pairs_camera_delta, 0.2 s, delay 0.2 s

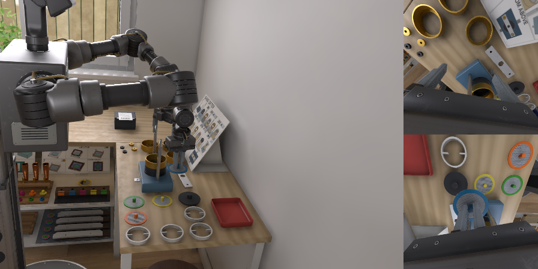R -95 121 1335, -13 91 38, -87 8 -49, 12. L -175 -3 1557, -13 91 38, 79 33 -52, 106. Base. Camera 1556, 13 -91 -39

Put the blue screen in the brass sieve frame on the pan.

R: position x=-21 y=-64 z=+62 rotation rx=+2.4 ry=-16.0 rz=-6.9 grip=-12 | L: position x=+34 y=+44 z=+83 rotation rx=-0.1 ry=+2.9 rz=+1.0 grip=-1 | base forward=+0 left=+0 turn_left=+0.0
